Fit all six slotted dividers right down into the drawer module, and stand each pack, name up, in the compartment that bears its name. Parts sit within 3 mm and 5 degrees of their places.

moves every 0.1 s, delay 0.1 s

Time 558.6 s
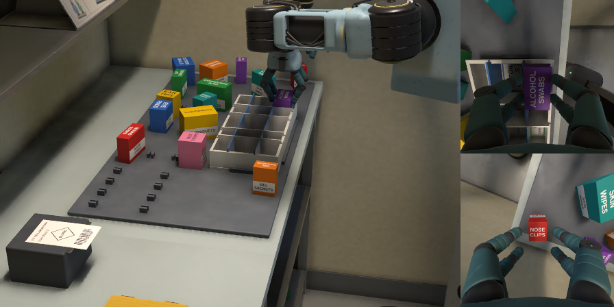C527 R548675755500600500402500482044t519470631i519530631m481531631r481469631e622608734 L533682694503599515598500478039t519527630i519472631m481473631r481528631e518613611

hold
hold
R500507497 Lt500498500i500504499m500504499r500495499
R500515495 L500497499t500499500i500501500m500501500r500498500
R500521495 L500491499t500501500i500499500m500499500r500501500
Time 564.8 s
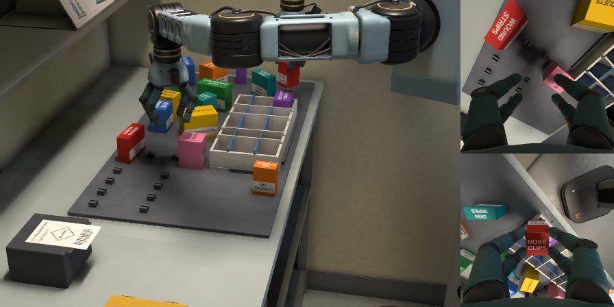C527 R536662700500600501565501424032t519476631i519524631m481524631r481476631e607604730 L465669630500600500590500544048t519532631i519468631m481468631r481532631e502603564

R488500443500435500500 L501500500
R488500443500435500500
R487500443500435500500
R487499443500435500500
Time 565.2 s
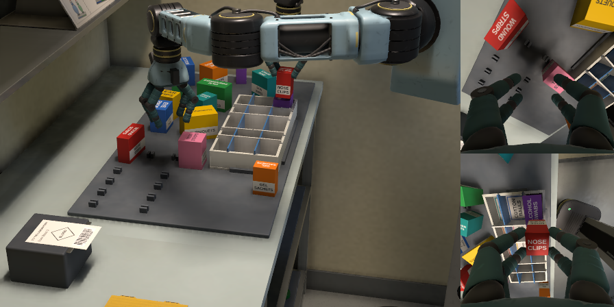C527 R532662683500600501598500481032t519476631i519524631m481524631r481476631e597604724 L465669630500600500590500544048t519532631i519468631m481468631r481532631e502603564

R488499443500435500500
R488499443500436500500
R488499443500436500500
R488500444500437500500
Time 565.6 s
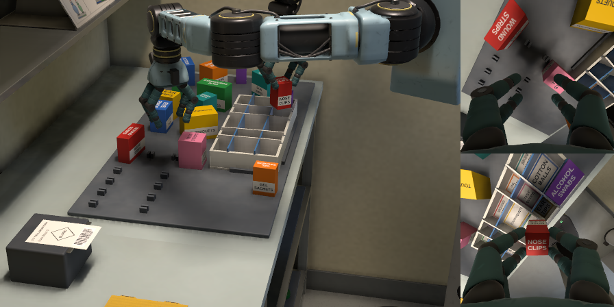C527 R528662666500600501588500547032t519476631i519524631m481524631r481476631e586604716 L465669630500600500590500544048t519532631i519468631m481468631r481532631e502603564

R489501447500439500500
R491506455499448501500
R493512464499459501500
R496516477499474501500
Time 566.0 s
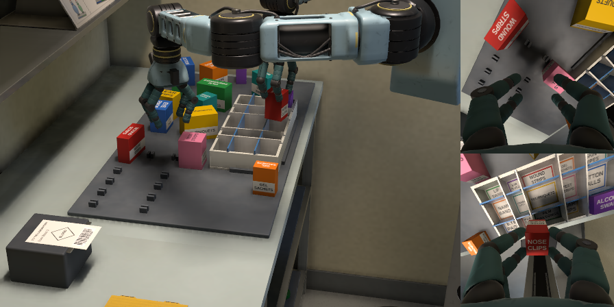C527 R524663648500600501537499593032t519476631i519524631m481524631r481476631e576605703 L464669630500600500590500544048t519532631i519468631m481468631r481532631e502603564

R499516488
R501512496500494500500
hold
hold
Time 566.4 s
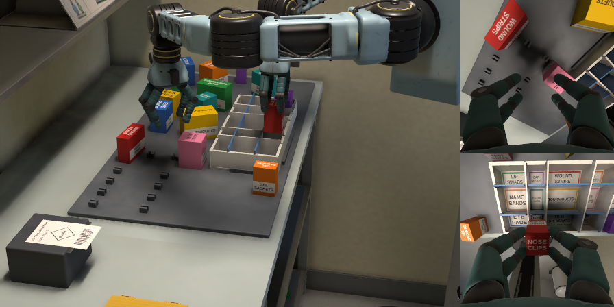C527 R523667644500600500521500598032t519476631i519524631m481524631r481476631e575606700 L464669630500600500590500544048t519532631i519468631m481468631r481532631e502603564

hold
R501500500
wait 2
R500500501
R499502502500501501500
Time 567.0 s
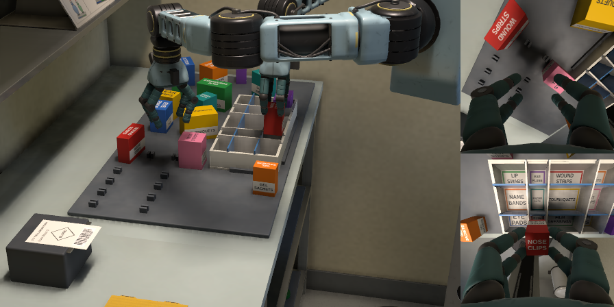C527 R523668644500600500521500598032t519476631i519524631m481524631r481476631e575607700 L465669630500600500590500544048t519532631i519468631m481468631r481532631e502603564

R497510503
R497520503
R498527502500500500500
R500530500500500499500
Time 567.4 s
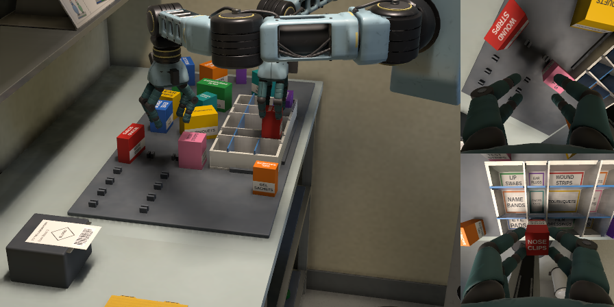C527 R522671644500600501521500598032t519476631i519524631m481524631r481476631e575608700 L465669630500600500590500544048t519532631i519468631m481468631r481532631e502603564

R501528500
R501524500
R502518500
R502512500
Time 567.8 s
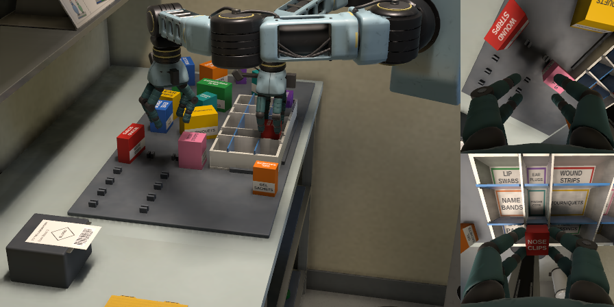C527 R522680644501600501521499598032t519476631i519524631m481524631r481476631e574612698 L464669630500600500590500544048t519532631i519468631m481468631r481532631e502603564

hold
R501503500
hold
hold
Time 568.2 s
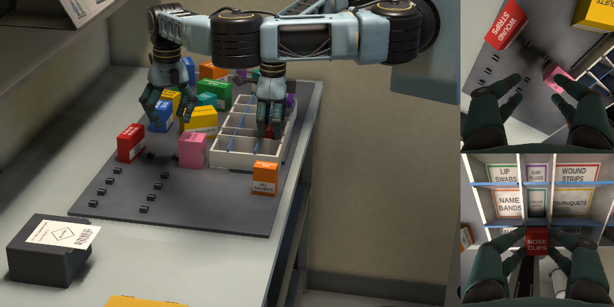C527 R522682644501600501521499598032t519476631i519524631m481524631r481476631e574613698 L465669630500600500590500544048t519532631i519468631m481468631r481532631e502603564

hold
R501499500t500502499i500496499m500497499r500503499
R501498500t500499500i500501500m500501500r500499500
R501492501t500498500i500502500m500502500r500498500
R501485503t500496500i500504500m500504500r500496500
R502479513500503500500t500496500i500504500m500504500
R502477526500506500500r500497500
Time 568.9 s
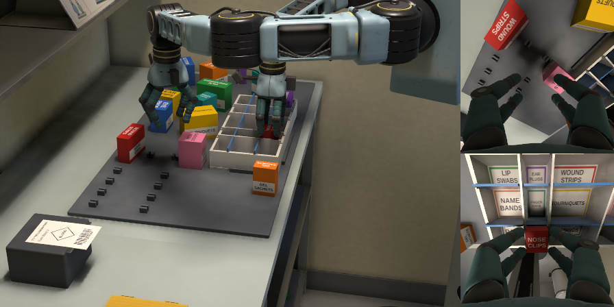C527 R522680644500600501521499598038t519472631i519527631m481527631r481473631e574613698 L464669630500600500590500544048t519532631i519468631m481468631r481532631e502603564

R503481547500511500500
R503488565499516500500
R503494580499519500500
R503498588500521500500
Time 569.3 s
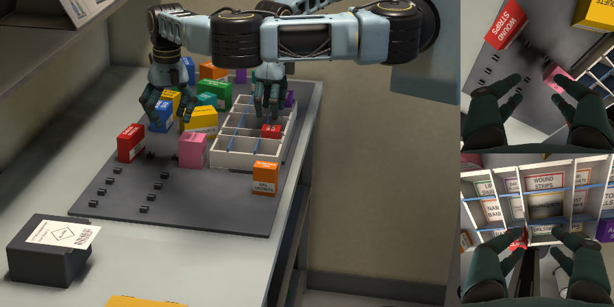C527 R522675658500600500533500595042t519471631i519529631m481529631r481471631e579610706 L465669630500600500590500544048t519532631i519468631m481468631r481532631e502603564

R503499591500522500500
R503499592501522500500
R503499593501522500500
R504499593501522500500
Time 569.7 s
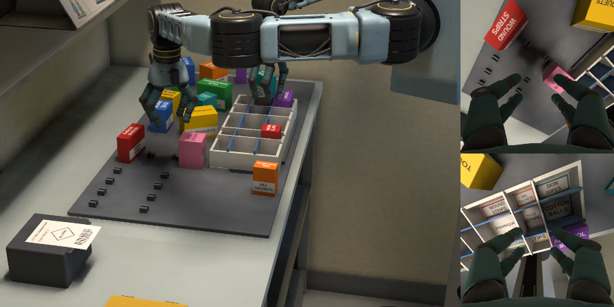C527 R522674685500600499553500585042t519471631i519529631m481529631r481471631e589609718 L465669630500600500590500544048t519532631i519468631m481468631r481532631e502603564

R504499594501522501500
R504499593501522501500
R503499589501521501500
R503499581501520500500
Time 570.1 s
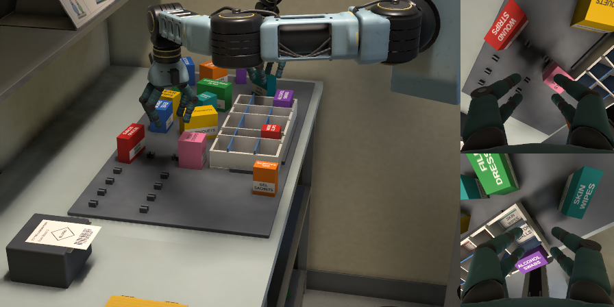C527 R522674714500600499571501570042t519471631i519529631m481529631r481471631e597608724 L465669630500600500590500544048t519532631i519468631m481468631r481532631e502603564

R503500565501516500500
R502500547501512500500
R502500527 L501499499
R501499513
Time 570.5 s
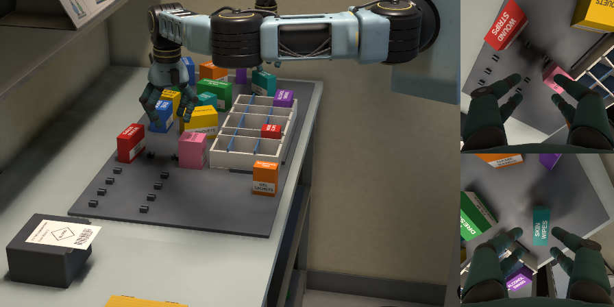C527 R522674734500600499582500557042t519471631i519529631m481529631r481471631e598609725 L465669630500600500590500544048t519532631i519468631m481468631r481532631e502603564

hold
hold
hold
hold
R501508499t500502500i500496499m500496499r500504499
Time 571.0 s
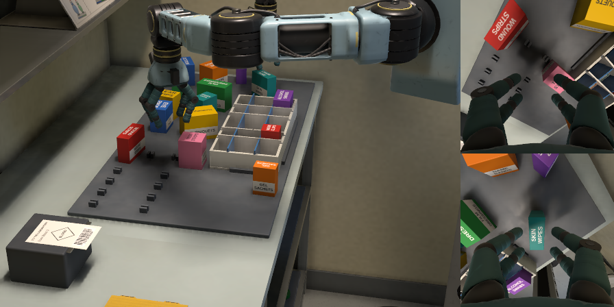C527 R522674736500600500583500556042t519471631i519529631m481529631r481471631e598609725 L465669630500600500590500544048t519532631i519468631m481468631r481532631e502603564

R501516498t500504500i500492499m500493499r500507499
R501522498t500502500i500497500m500497500r500503500
R501523498i500501500m500501500r500499500
R501519499m500503501r500497501
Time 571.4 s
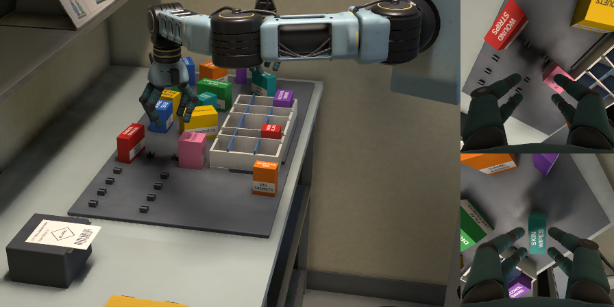C527 R522679735500600500583500556035t519473631i519525631m481525630r481475630e598610724 L465669630500600500590500544048t519532631i519468631m481468631r481532631e502603564

R501514499t500499500
R501509499
hold
hold
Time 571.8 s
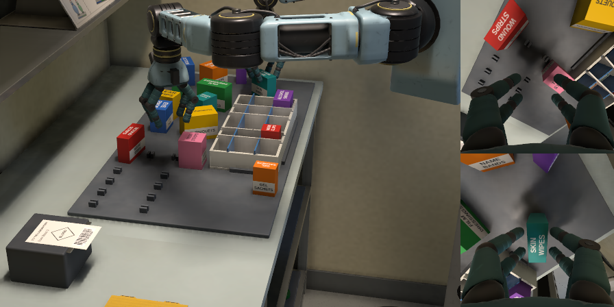C527 R522683735500600500583500556038t519473631i519527631m481528631r481472631e597612723 L465669630500600500590500544048t519532631i519468631m481468631r481532631e502603564

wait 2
Rt500505500i500496500m500495500r500505500
R501500500
Ri500496500m500495500r500505500
Rt500504500i500496500m500495500r500505500
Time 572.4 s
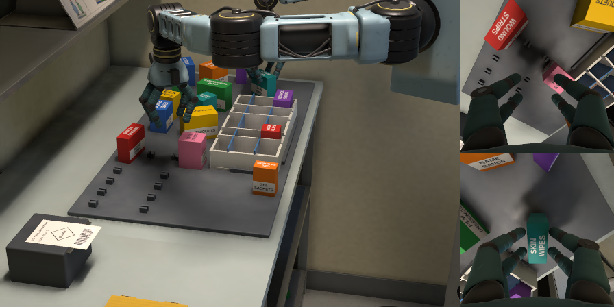C527 R522684735500600500583500556032t519476631i519525631m481525631r481475631e597613723 L465669630500600500590500544048t519532631i519468631m481468631r481532631e502603564

Rt500504500i500496500m500495500r500505500
R502497499t500499500i500499500m500499500r500501500
R502490499t500502499i500495499m500494498r500506498
R501480497500502500500t500504498i500493498m500492497r500508497
